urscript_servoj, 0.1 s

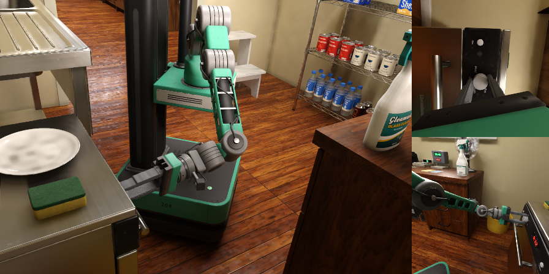R joints 66 52 69 9 68 -15 111, 38 -697 647, -63 -77 -4, 19 -20 96, 39. Torso joints 264. Camera 333 -1301 1198, -15 85 -50, 97 22 8
servoj([1.1504, 0.9126, 1.1956, 0.1594, 1.1797, -0.2607, 1.9291])
rq_move(165)
set_torso([0.264])

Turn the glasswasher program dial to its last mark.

servoj([1.1505, 0.9170, 1.1957, 0.1543, 1.1806, -0.2631, 1.9457])
rq_move(130)
